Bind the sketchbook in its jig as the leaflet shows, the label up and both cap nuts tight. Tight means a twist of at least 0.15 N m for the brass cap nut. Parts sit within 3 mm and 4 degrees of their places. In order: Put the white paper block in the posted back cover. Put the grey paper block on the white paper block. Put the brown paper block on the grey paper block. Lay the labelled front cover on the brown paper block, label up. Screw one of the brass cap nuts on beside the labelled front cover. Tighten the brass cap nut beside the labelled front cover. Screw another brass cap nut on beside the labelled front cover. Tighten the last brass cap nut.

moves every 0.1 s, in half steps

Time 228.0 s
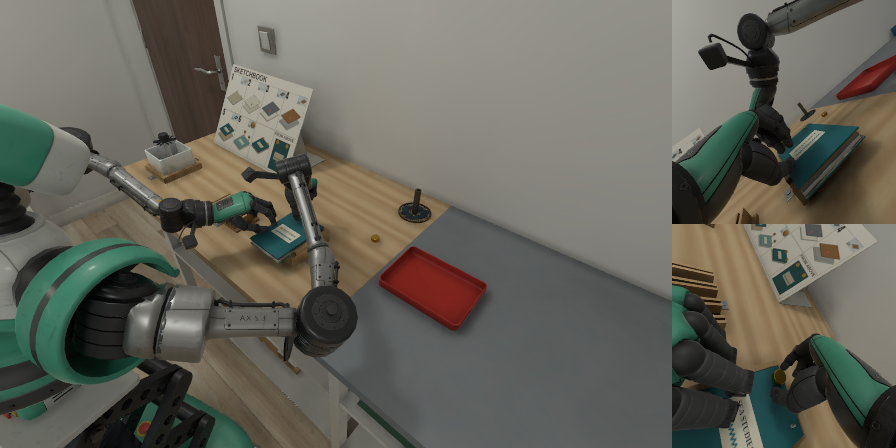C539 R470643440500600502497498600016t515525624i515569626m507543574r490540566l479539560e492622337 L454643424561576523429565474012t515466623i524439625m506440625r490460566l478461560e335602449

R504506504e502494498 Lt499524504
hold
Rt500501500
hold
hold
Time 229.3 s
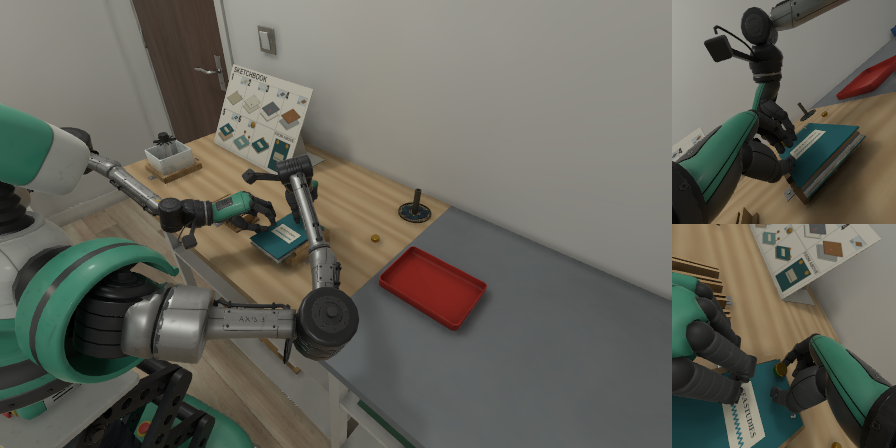C539 R472643437500600500496500600018t515525624i515573626m507543574r490540566l479539560e493620334 L454643424561576522429565474011t516465624i524439625m506440625r490460566l478461560e335602449

R531504528i500491498 Lt497526502
R505502563 Lt497526502
R482502550i499500501
R468502514i500502501
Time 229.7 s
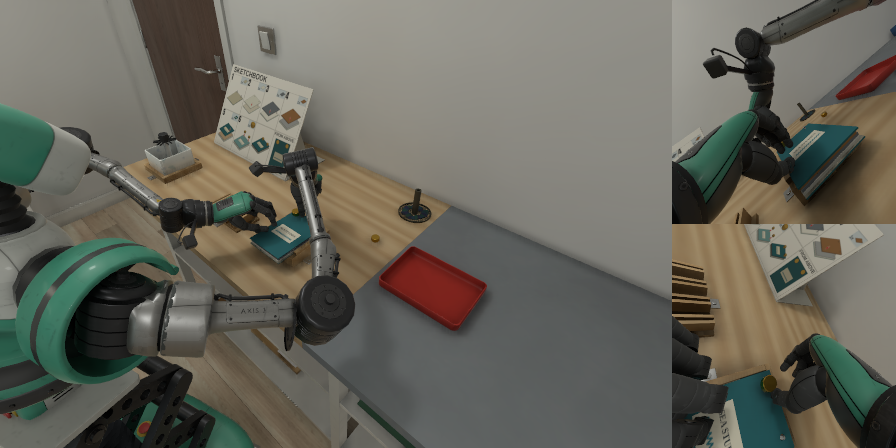C539 R472643445500600499496501600017t512524624i515568625m507543574r490540566l479539560e491621342 L454643424561576522429565474012t515466623i524439625m506440625r490460566l478461560e336602449

R462502502t501501500
R459502503
R471502474t509505500
R491502443t511510500 Lt500525502
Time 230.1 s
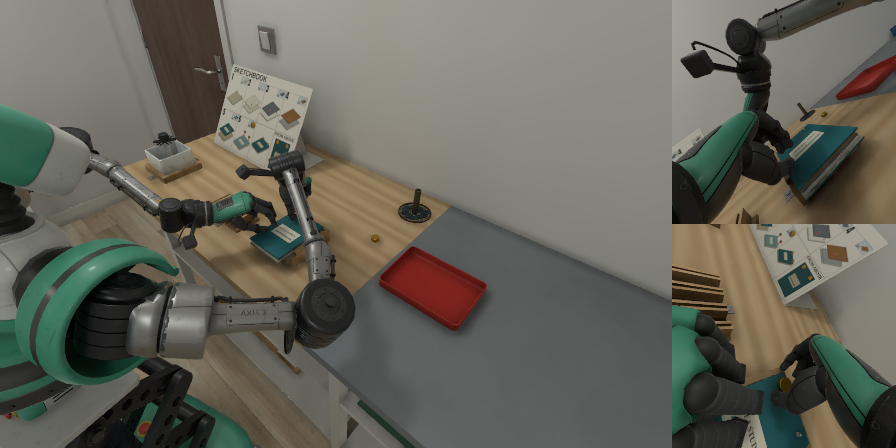C539 R466643442500600500496500600020t513521625i515569625m507543574r490540566l479539560e491622341 L454643423561576523429565474012t514467623i524439625m506440625r490460566l478461560e336602449

R517500458 Lt500525503
R533502490t503503500
R544502499t499499500 L502520502
R547502497t497498500i499494499 Lt498525503
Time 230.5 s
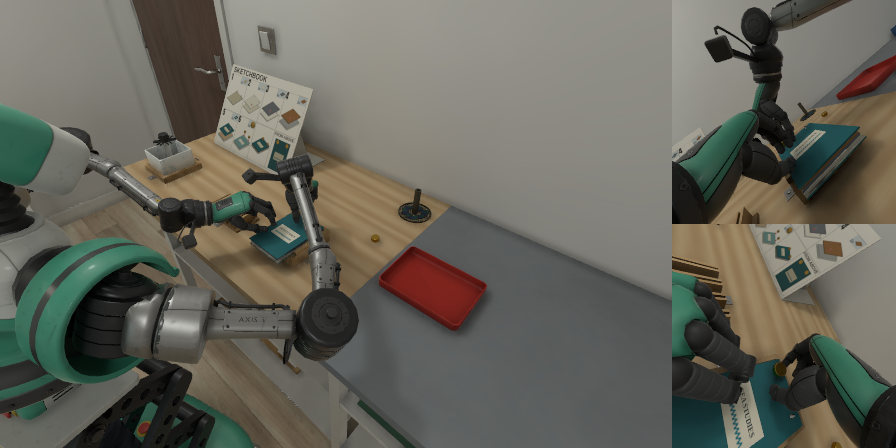C539 R472643437500600500496500600016t517527624i515572626m507543574r490540566l479539560e493621335 L454643424561576523429565474012t516466623i524439625m506440625r490460566l478461560e335602449

R529504530i499492499 Lt498525503
R504502565i500497500e489506563 Lt498525503
R482502550i501500500
R468502512i500501500
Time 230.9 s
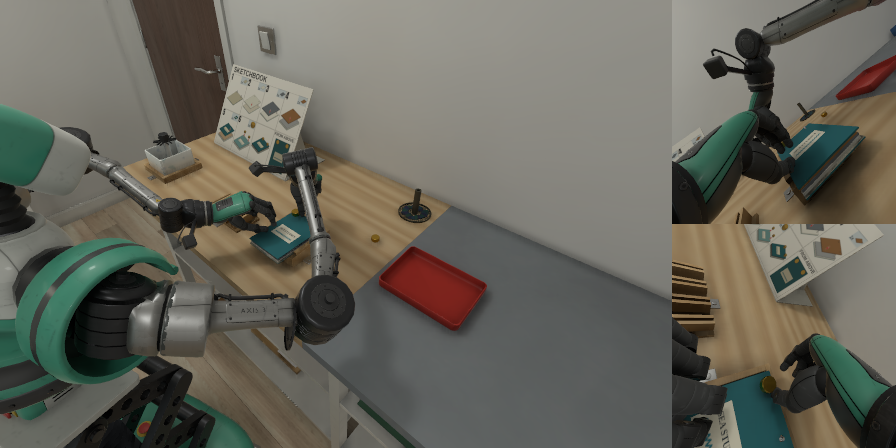C539 R472643445500600499496501600016t512524624i515568625m507543574r490540566l479539560e491621342 L454643423561576522429565474012t516466624i524439625m506440625r490460566l478461560e335602449

R462502502t501500500i500501500
R459502503t505500500
R471502474t510503500 L502520504
R491502443t512509500 Lt500524502
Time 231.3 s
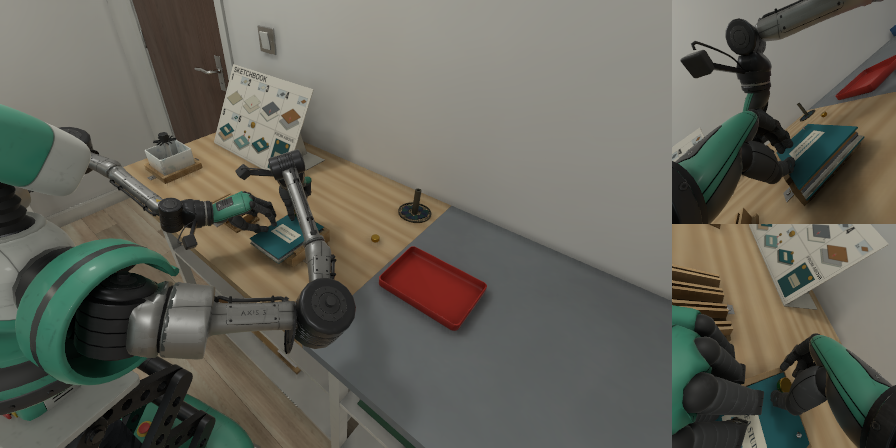C539 R466643440501600500496500600018t515523624i515568625m507543574r490540566l479539560e492622341 L454643423561576523429565474012t516466624i524439625m506440625r490460566l478461560e335602449

R519500456t506506500
R533502490
R544504499t498500500 Lt497524503
R545502497t497499500i499493499
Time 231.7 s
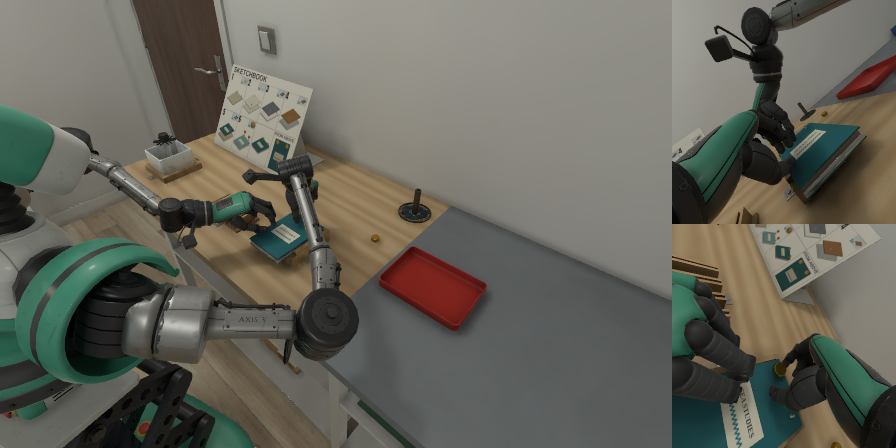C539 R472643437500600500496500600017t517526624i515572626m507543574r490540566l479539560e493621335 L454643424561576522429565474012t517466623i524439625m506440625r490460566l478461560e335602449

R529504530i500493499
R504502565t498499500i500497500 L502520502t497524503
R482502550i500501500
R468502514
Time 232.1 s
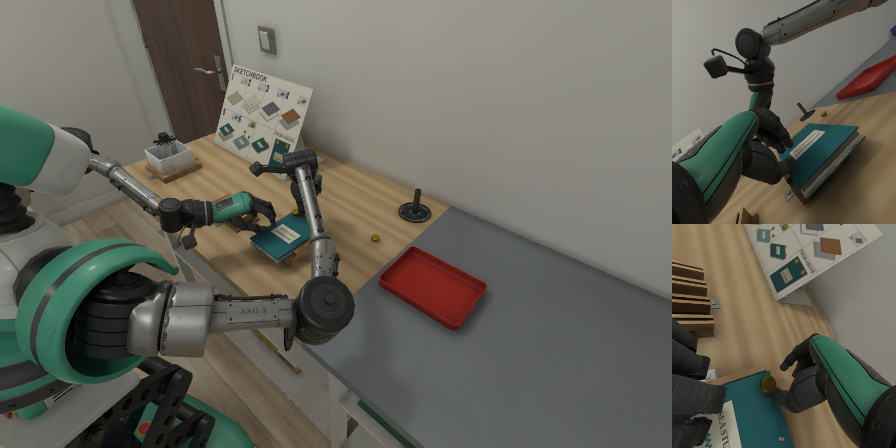C539 R472643445500600499496501600016t512524624i515568625m507543574r490540566l479539560e491622342 L454643423561576522429565474012t516466623i524439625m506440625r490460566l478461560e335602449

R462502502
R460502501t505501500 Lt497524503
R469502472t510503500e507494475
R489502442t513508500e515486437 L502520504
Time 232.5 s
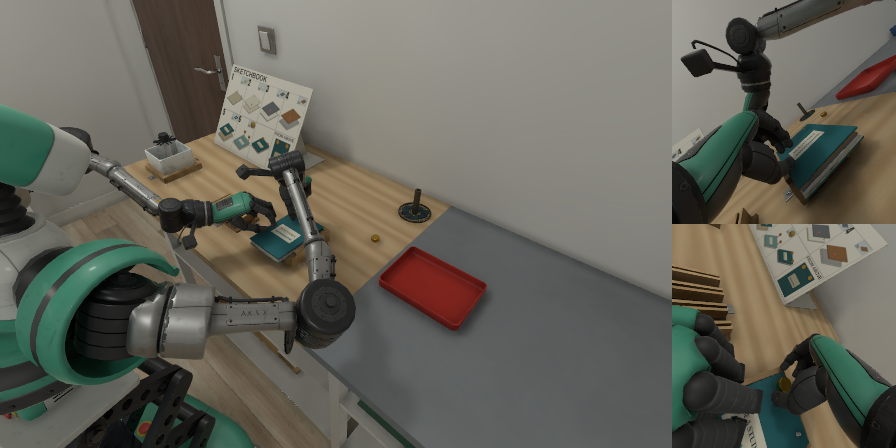C539 R466643440501600500496500600018t514523624i515569625m507543574r490540566l479539560e492622341 L454643423561576522429565474011t515466624i524439625m506440625r490460566l478461560e335602449

R517502458t508507500
R535502492
R547504510t498500500i500496499
R551502508t496498500i499493499
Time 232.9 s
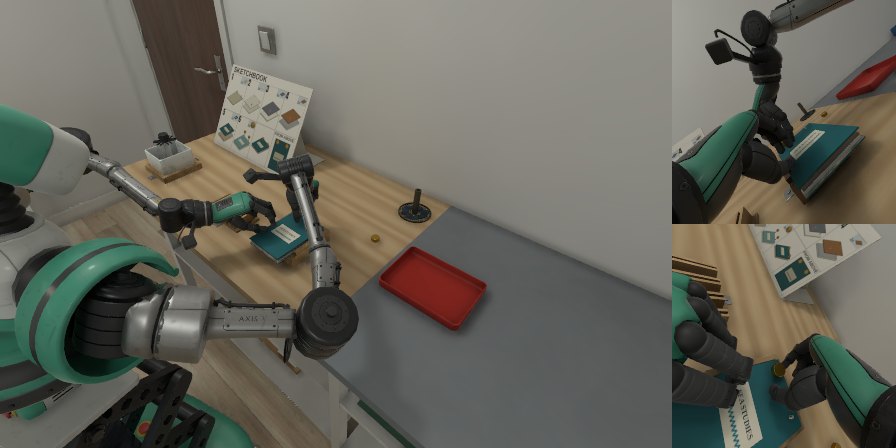C539 R472643438500600500496500600015t518527624i515570625m507543574r490540566l479539560e493620335 L454643423561576522429565474011t516466624i524439625m506440625r490460566l478461560e335602449

R534502504
Rt497498500i500499500
Rt499499500
hold
R501502508
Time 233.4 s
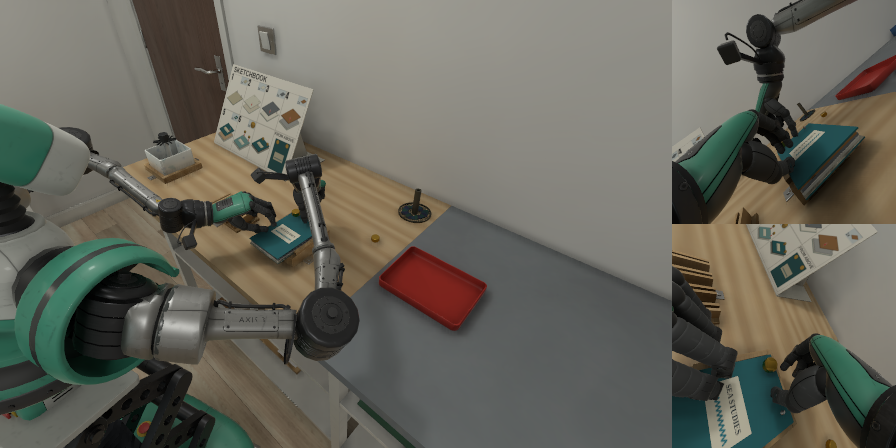C539 R475643438500600500496500600016t515525624i515568625m507543574r490540566l479539560e493620335 L454643423561576523429565474011t515466624i524439625m506440625r490460566l478461560e336602449

R494502532
R486502553500500502500
R476500535
R467502506 Lt499525503
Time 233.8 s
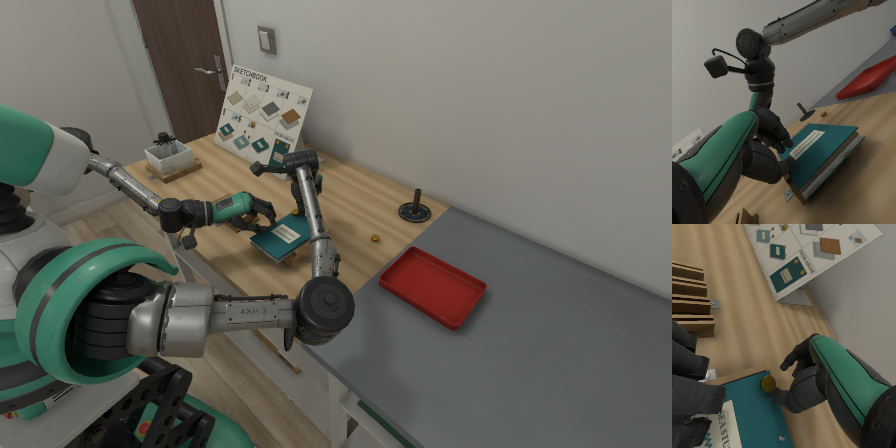C539 R473643445499600500496500600016t514524624i515568625m507543574r490540566l479539560e491622342 L454643423561576523429565474011t515466624i524439625m506440625r490460566l478461560e336602449

R462500502
R459500503t507501500
R469500474t511505500
R493500443t512511500 Lt500524503
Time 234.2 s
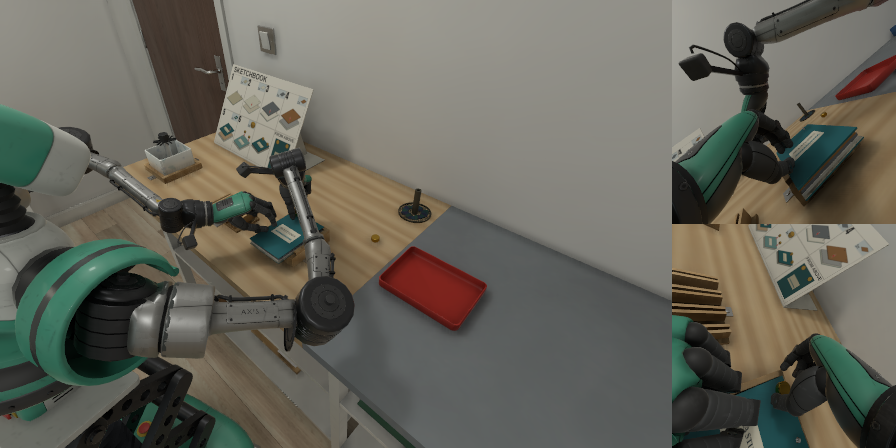C539 R465643442500600500496500600020t514521625i515568625m507543574r490540566l479539560e491622342 L454643423561576523429565474012t515466624i524439625m506440625r490460566l478461560e336602449

R519502456500502500500t504505500
R534502488t499501500
R544502499t497499500
R549502498 L502518504
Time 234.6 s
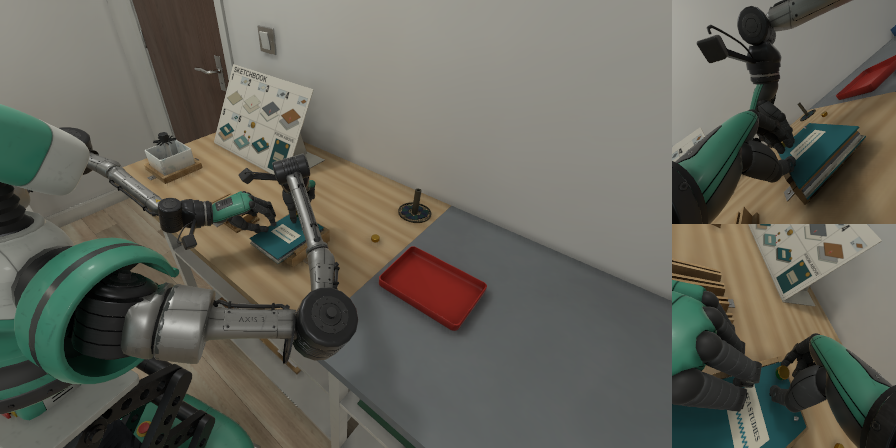C539 R470643437500600500496500600018t516526624i515574626m507543574r490540566l479539560e493621335 L454643423561576523429565474011t516465624i524439625m506440625r490460566l478461560e335602449

R529504528i500493499
R505502563e489504561 L504520502t497525502
R482502550i500499500
R470500513i500501500
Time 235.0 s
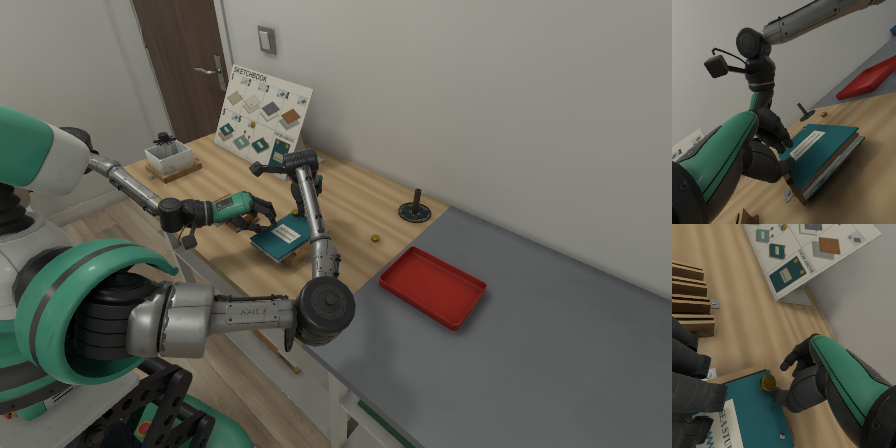C539 R472643445500600499497501600016t513524624i515568625m507543574r490540566l479539560e491621342 L454643423561576522429565474012t515466624i524439625m506440625r490460566l478461560e336602449

R462500502 L502520502
R457502503
R469502474t510505500
R493502443t511511499
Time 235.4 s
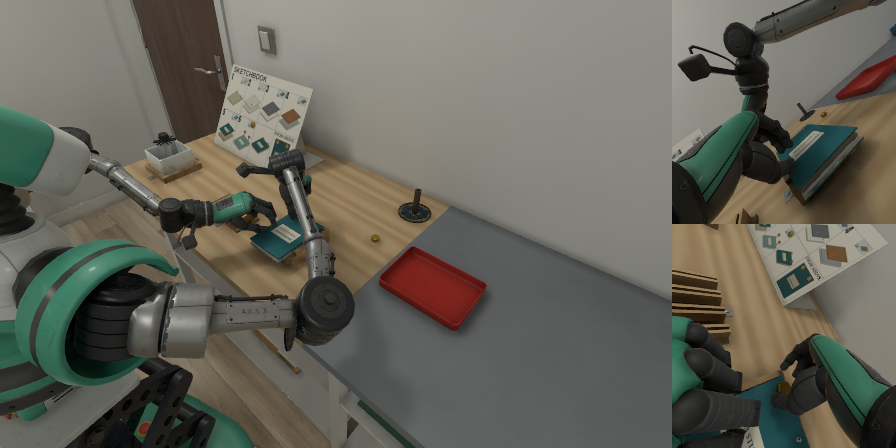C539 R465643442500600500497500600020t514521625i515569625m507543574r490540566l479539560e491622341 L454643423561576523429565474012t515466624i524439625m506440625r490460566l478461560e335602449

R519500456t505506499
R534500488t500501500
R544502499t497499500
R547502497i499494500
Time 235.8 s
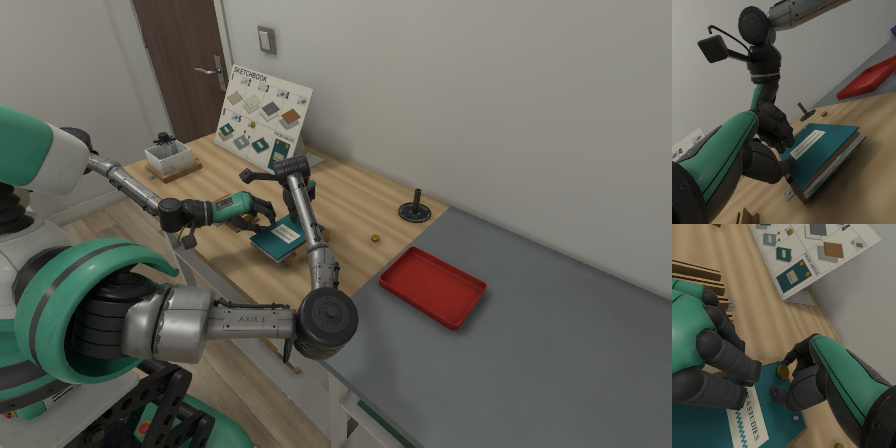C539 R470643437500600500496500600018t517526624i515575626m507543574r490540566l479539560e493621335 L454643424561576523429565474012t516466624i524439625m506440625r490460566l478461560e335602449

R529502528t498499500i499492499
R503502563
R482502550i500499500 Lt498524502
R468502514i500501500
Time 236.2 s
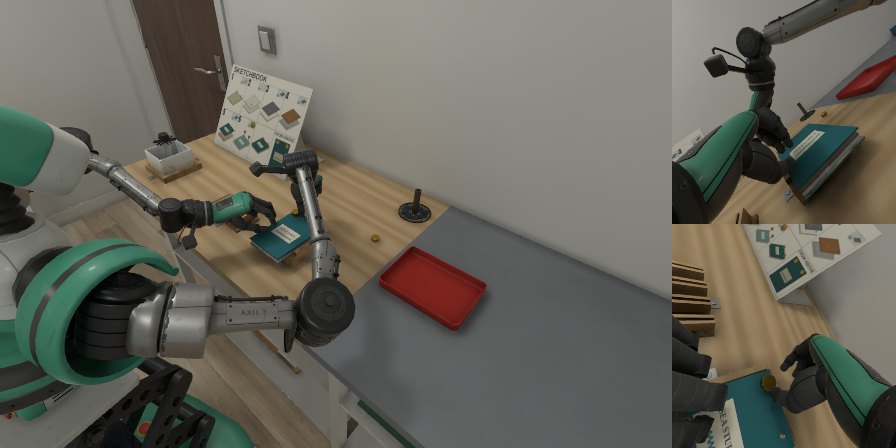C539 R472643445499600499497501600016t513524624i515567625m507543574r490540566l479539560e491622342 L454643423561576522429565474012t515466624i524439625m506440625r490460566l478461560e335602449

R462502502 L502520502
R457502503t506502500i500501500
R469500474t510505500
R493500443t511510500 Lt500524503
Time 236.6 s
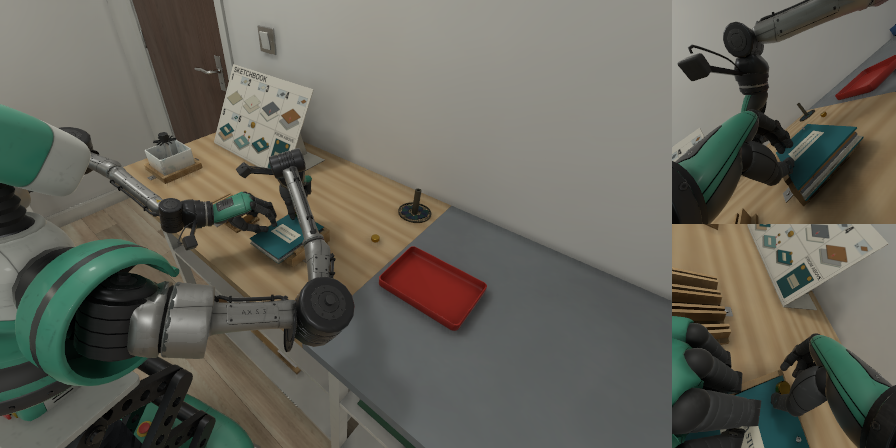C539 R465643442500600500497500600020t514521624i515569625m507543574r490540566l479539560e491622341 L454643423561576523429565474012t514466623i524439625m506440625r490460566l478461560e336602449

R519500456t503505500
R533502490t499501500e506488481
R544502499t498499500
R545502497t498499500i500494499
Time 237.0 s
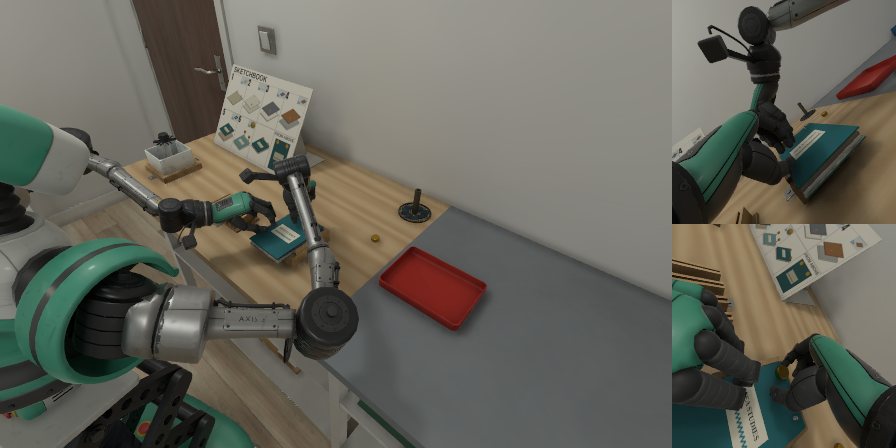C539 R470643437500600500496500600018t516526624i515574626m507543574r490540566l479539560e493620335 L454643424561576523429565474012t516466623i524439625m506440625r490460566l478461560e335603449

R527502527i500492499
R503502563i500496500
R482502550i500500501 L502520504
R470502515i500501500
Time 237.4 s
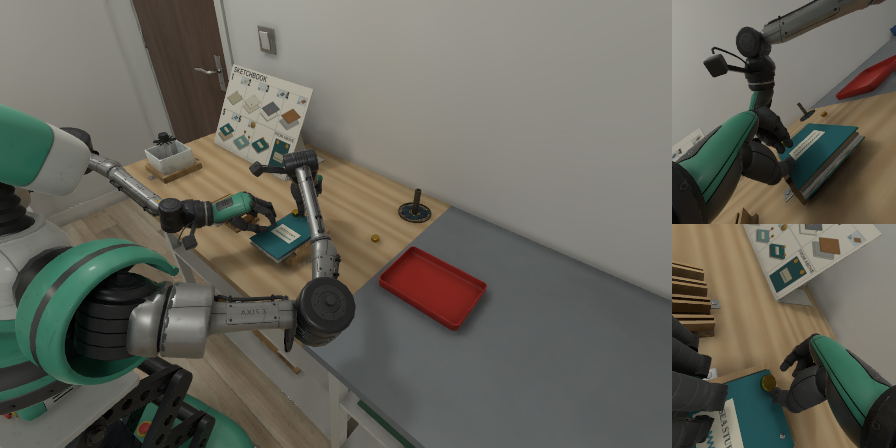C539 R472643445499600499497501600017t513524624i515568626m507543574r490540566l479539560e491622342 L454643423561576523429565474012t515466623i524439625m506440625r490460566l478461560e335602449

R462500502i500501500
R457502503t506502500 Lt498523503
R469500474t510505500
R493500443t511511500
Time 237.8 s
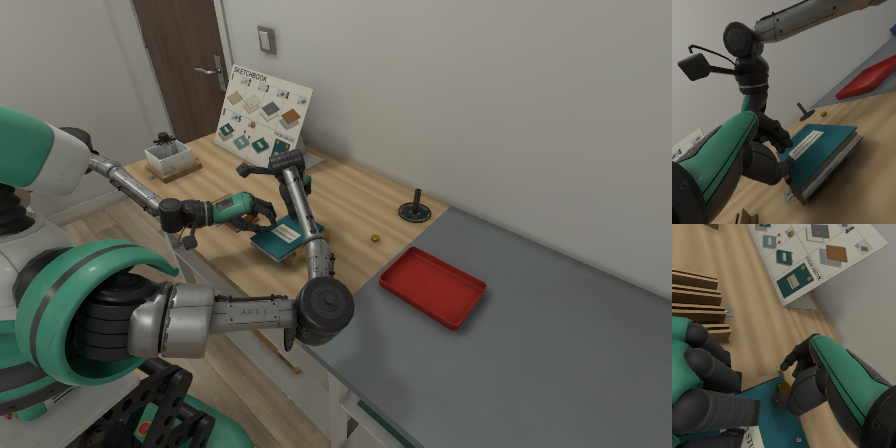C539 R465643442500600500497500600020t514521625i515569626m507543574r490540566l479539560e491622342 L454643423561576523429565474011t515466623i524439625m506440625r490460566l478461560e335602449

R519502456t504505500 Lt500522504
R533502490t499501500
R547502510t498499500
R551502508t498499500i499494499 Lt498523503
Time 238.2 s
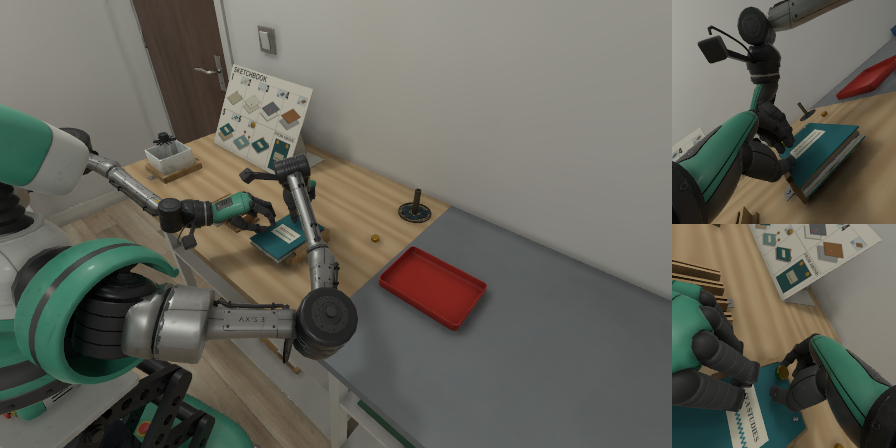C539 R470643438500600500496500600017t516526625i515572626m507543574r490540566l479539560e493621336 L454643424561576523429565474010t517464624i524439625m506440625r490460566l478461560e335603449

R534502502
Ri500499500
Lt498524502
hold
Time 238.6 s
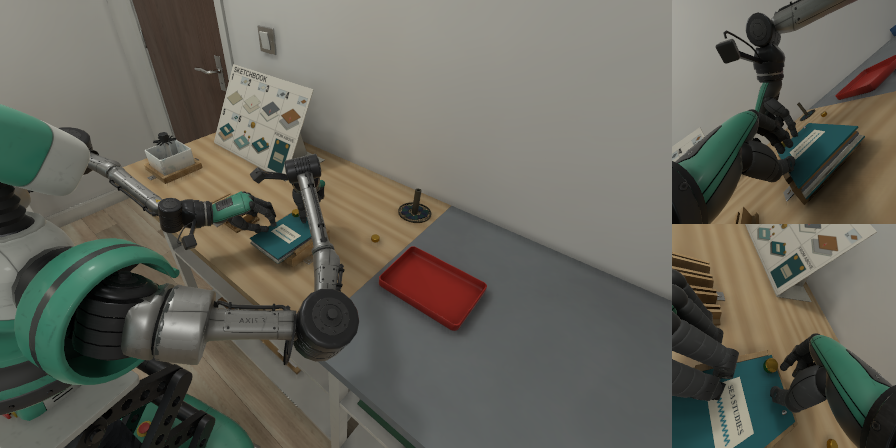C539 R475643438500600500497500600016t515525625i515569626m507543574r490540566l479539560e493621335 L454643423561576523429565474010t516465624i524439625m506440625r490460566l478461560e335602449

R501502508 Lt498525502
R496502532
R490502553
R478502536 Lt498524503
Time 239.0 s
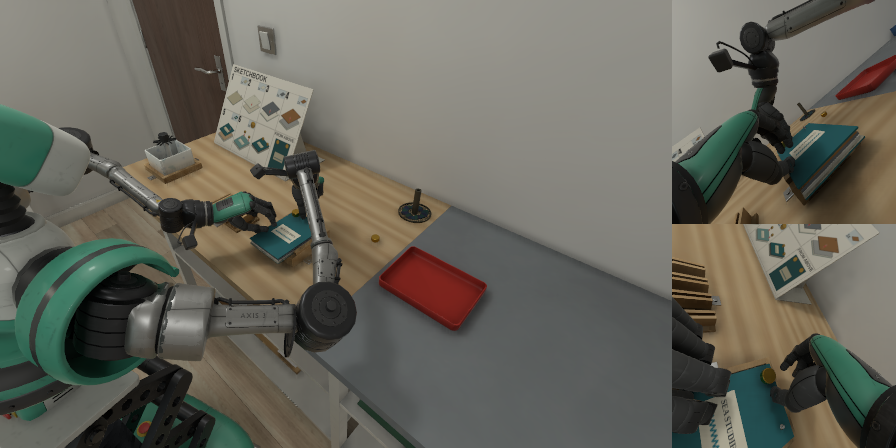C539 R473643444499600500497500600016t515525625i515569626m507543574r490540566l479539560e491622341 L454643423561576523429565474011t515466623i524439625m506440625r490460566l478461560e335603449

R469502506
R462502502e499498506
R457502503t506501500 Lt497525503
R469500474t511505500
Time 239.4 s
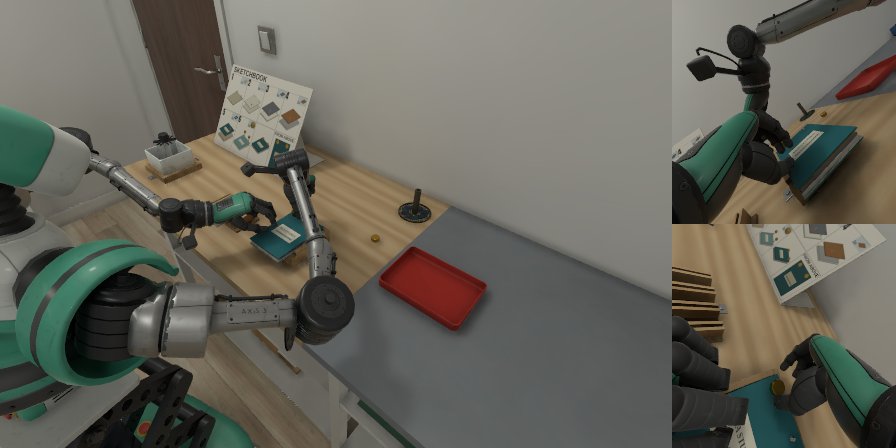C539 R467643444500600500497500600025t507516625i515569626m507543574r490540566l479539560e491622343 L454643423561576523429565474012t514466623i524439625m506440625r490460566l478461560e335602449

R493500443t512511499 Lt499524503
R519502456t504505500 Lt499524503
R534502488t499500500
R544502499t497499500
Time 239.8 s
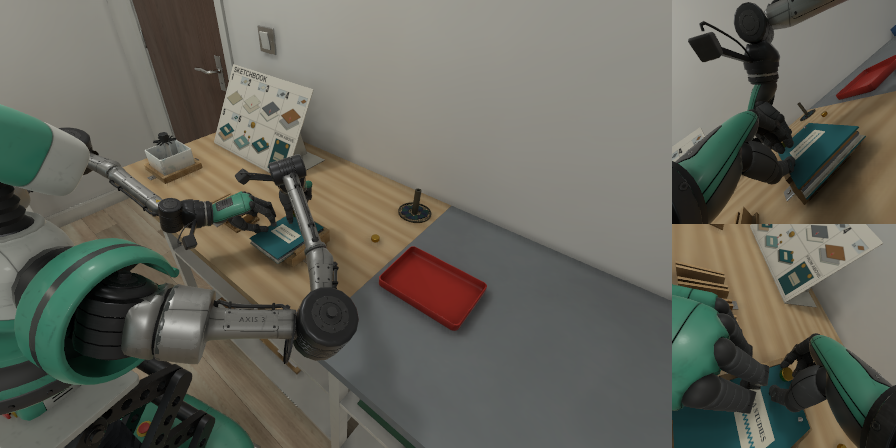C539 R467643437500600500496500600017t518526624i516572626m507543574r490540566l479539560e493621336 L454643423561576523429565474011t516465623i524439625m506440625r490460566l478461560e335603449

R547502497i499495499
R529504528i500493498
R505502561
R482502548i500499500
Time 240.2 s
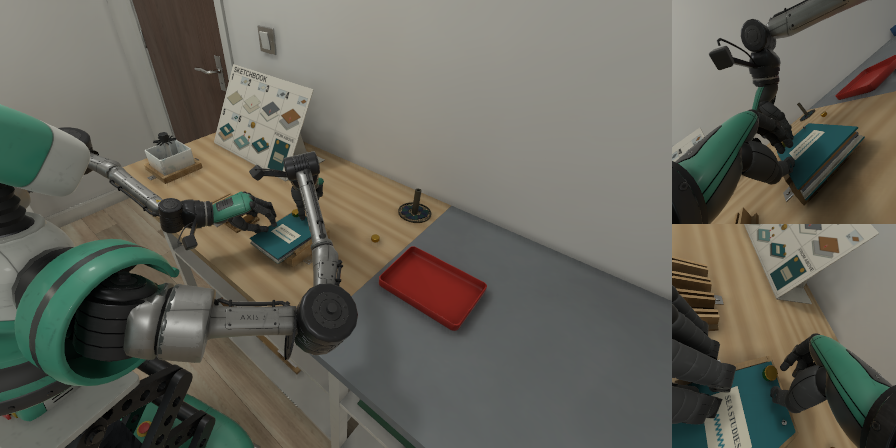C539 R473643443499600500497500600015t515525624i515568625m507543574r490540566l479539560e492622340 L454643423561576523429565474011t515465623i524439625m506440625r490460566l478461560e335603449

R470502515i500501501
R461502504 Lt498524503
R457502503t506502500
R469500474t510505501 Lt499523503
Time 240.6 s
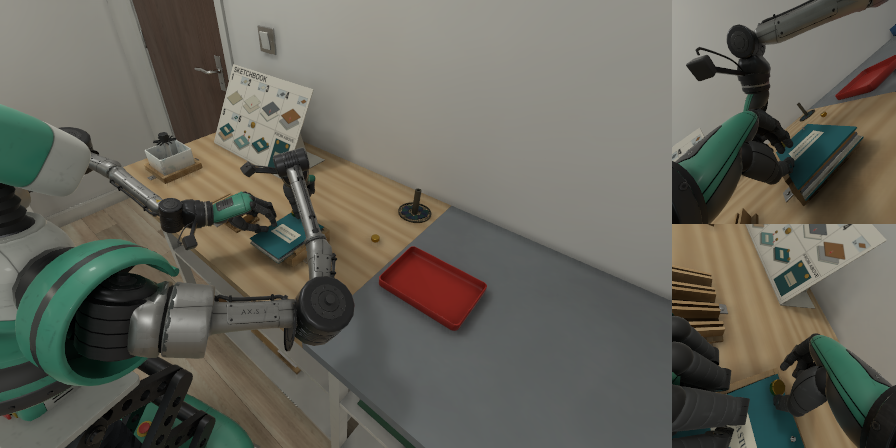C539 R467643444500600500497500600025t508516624i515569626m507543574r490540566l479539560e491623343 L454643423561576523429565474011t514466623i524439625m506440625r490460566l478461560e335602449

R493500443t511511500
R519502456t503505500
R534502488t499501500
R544502499
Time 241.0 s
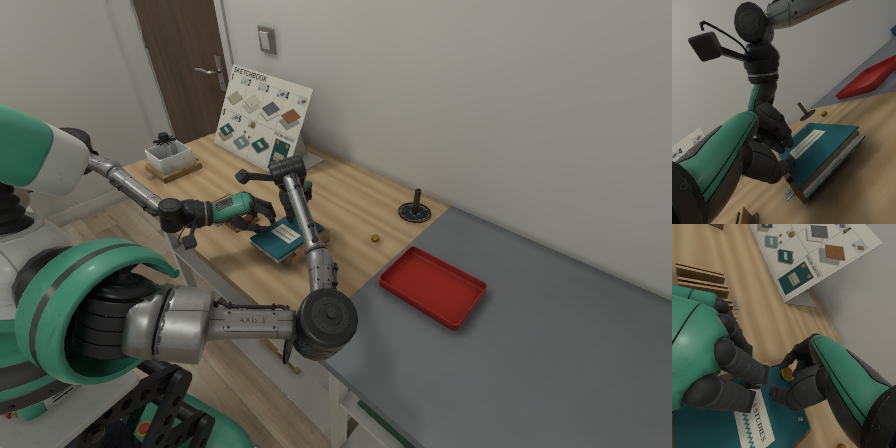C539 R468643437500600500496500600017t517526625i516573626m507543574r490540566l479539560e493622336 L454643423561576523429565474011t516465624i524439625m506440625r490460566l478461560e335603449

R547502497t498499500i499495499
R529504528i500492499e497496522 Lt497524503
R505502563i500494499
R482502550i500499500
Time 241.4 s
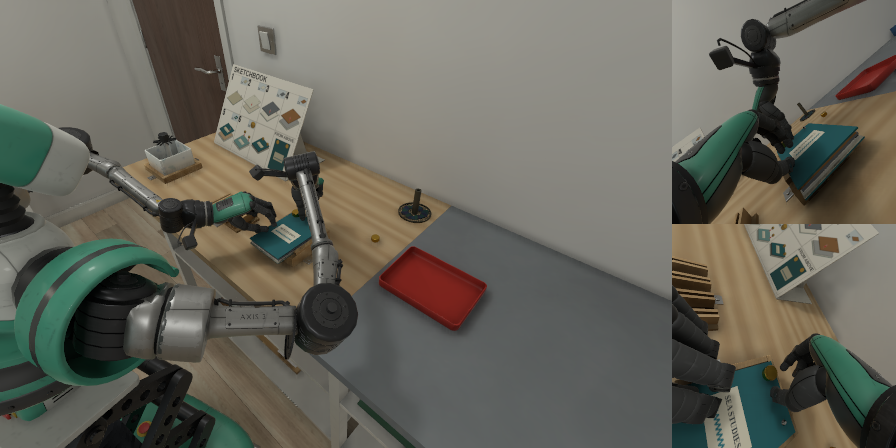C539 R473643443499600500497500600015t515525625i515567625m507543574r490540566l479539560e492621340 L454643423561576523429565474011t515465624i524439625m506440625r490460566l478461560e335602449

R468502514i500501500
R462502502i500502500
R457502503t507502500
R471502474t511506500
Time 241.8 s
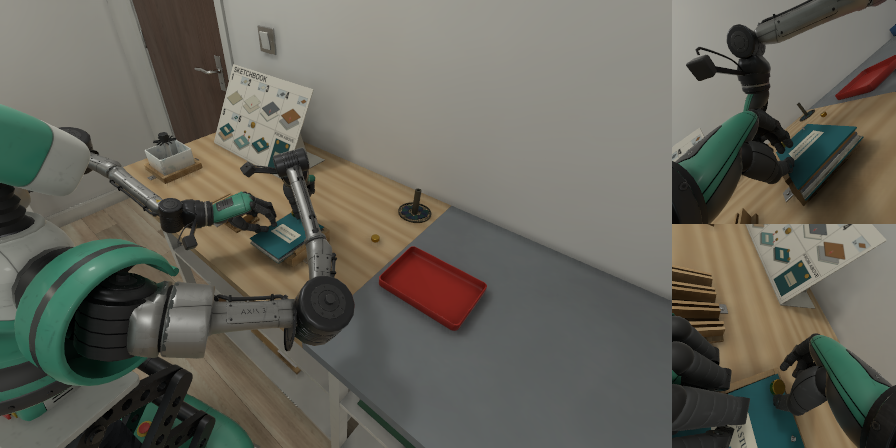C539 R467643444500600500497500600024t508516625i515568625m507543574r490540566l479539560e491622343 L454643423561576523429565474011t514465624i524439625m506440625r490460566l478461560e335602449

R493500443t511511499
R519500456t503505499
R533502490t499500500 Lt497525503
R544502499t497499500
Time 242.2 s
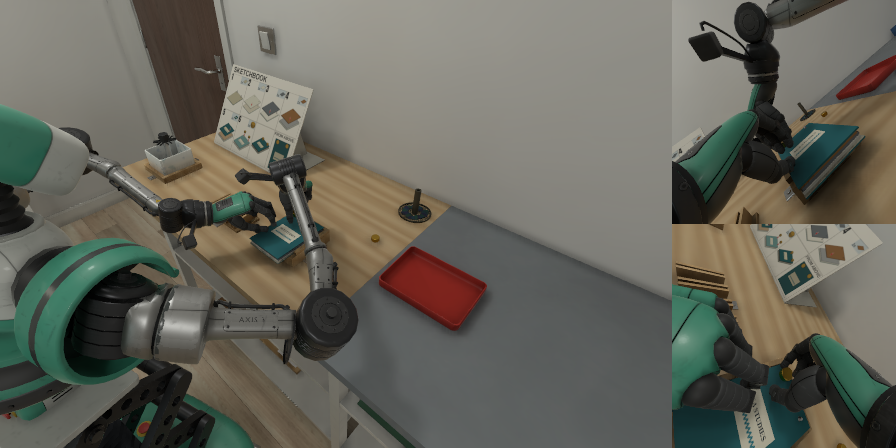C539 R468643437500600500496500600017t518526624i516574626m507543574r490540566l479539560e493621336 L454643423561576523429565474011t516465624i524439625m506440625r490460566l478461560e335603449

R547502497i499494499
R529504528t499499500i500492499
R505502563t499499500
R482502550i500499500 Lt498525502
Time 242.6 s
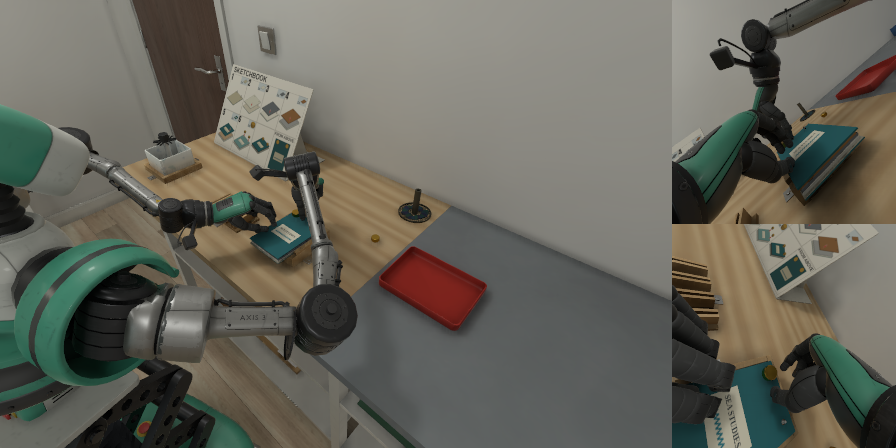C539 R474643441499600500497500600015t515525624i515568625m507543574r490540566l479539560e492622340 L454643423561576523429565474011t514466624i524439625m506440625r490460566l478461560e335602449

R468502512500498500500i500501500
R457502489500484500500t502501500
R451502486500472500500t506502500
R475500487500476500500t509505500 Lt498525503
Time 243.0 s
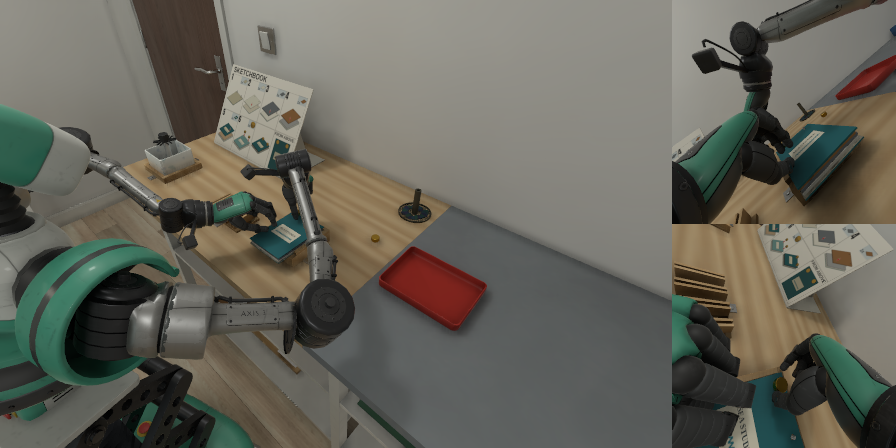C539 R466643442500600500486500599019t513522624i515568625m507543574r490540566l479539560e491623342 L454643423561576523429565474012t514466623i524439625m506440625r490460566l478461560e335602449

R510500485500486500500
R527502489504494502500t501501500 Lt498525503
R527504497506500503500t498500500
R518504502t498499500
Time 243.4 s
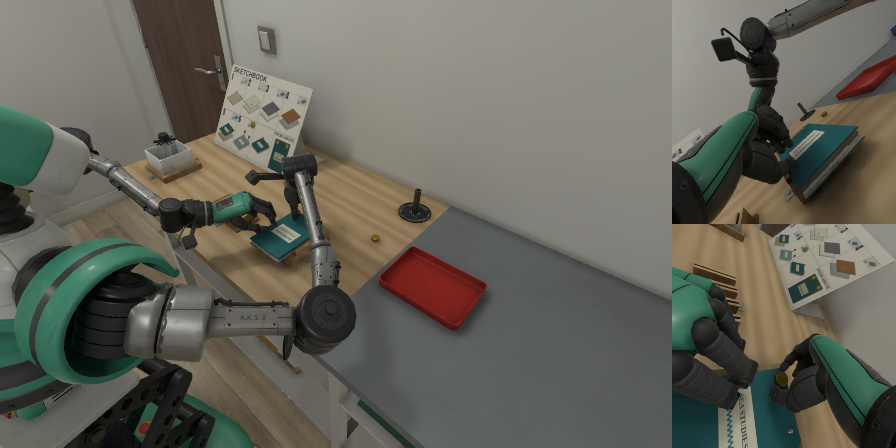C539 R469643440499600502480498598015t517526624i515568625m507543574r490540566l479539560e492622338 L454643423561576523429565474011t515466624i524439625m506440625r490460566l478461560e335602449

hold
hold
Rt499499500 Lt498525503
Rt498499500
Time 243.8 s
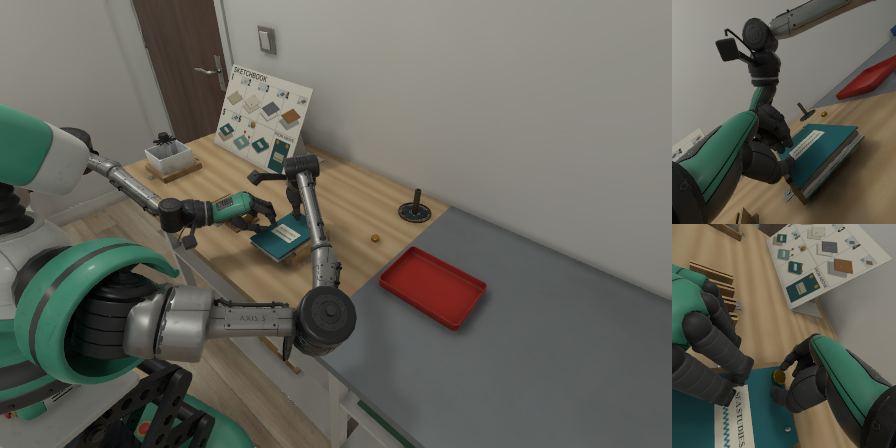C539 R469643440499600502481498598015t516525624i515568625m507543574r490540566l479539560e492622338 L454643423561576523429565474011t515465624i524439625m506440625r490460566l478461560e335602449

R500502502e504494498
R498500502
hold
R502500502
Rt501500500 Lt498526503
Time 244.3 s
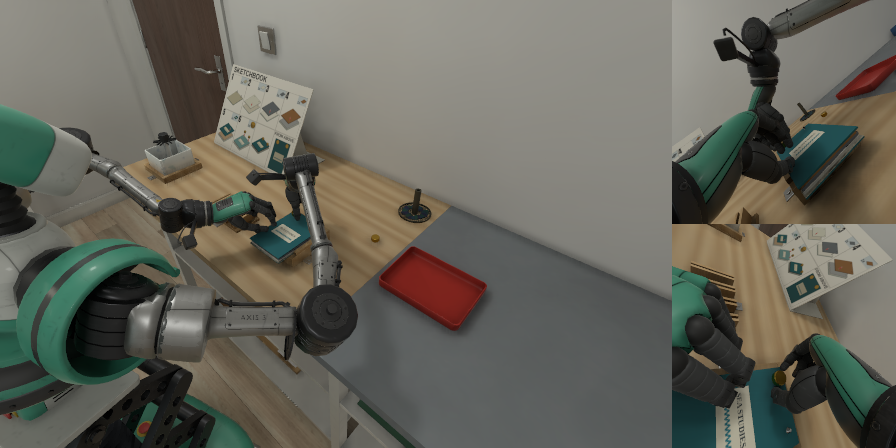C539 R469643440499600502481498598016t514525624i515568625m507543574r490540566l479539560e492622338 L454643423561576523429565474011t515465624i524439625m506440625r490460566l478461560e335603449

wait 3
Rt500503500i500498500
Rt500504500i500496500
Rt500504500
Rt500504500i500496500
Rt500504500i500496500
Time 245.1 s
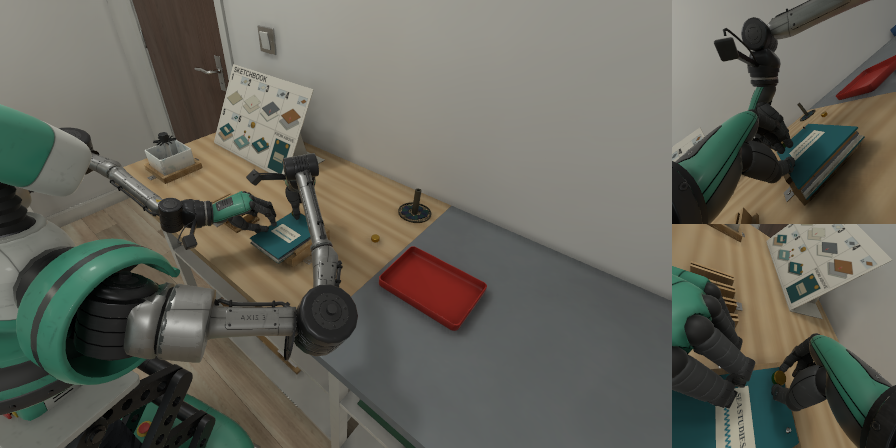C539 R469643441499600502481497598010t515529624i515565625m507543574r490540566l479539560e492622338 L454643423561576523429565474011t515466624i524439625m506440625r490460566l478461560e335603449

Rt500499500i500499500
Rt501513496i502486495m500500498r500500499l500500499
Rt503526490i505474489m500500497r500500497l501500497
Rt504534485i506467484m500500497
Rm500500497r500500497l501501497 Lt499526502
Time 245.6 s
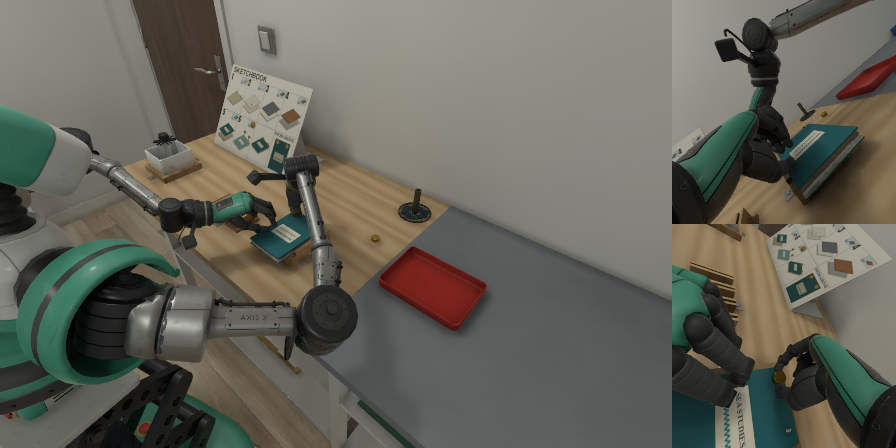C539 R469643440499600502481498598004t510532623i522560625m507543571r490540563l479539557e492622338 L454643423561576523429565474011t515466624i524439625m506440625r490460566l478461560e335603449

Rt510532486m500500497r500500497 L502520502
Rt512532485m500500497r500500497l500500498
R506500503500500500500t512533484i504471485m500500497r500500497l500500498 L502518502
R504500502500506500500t510533484m500500497l500500498
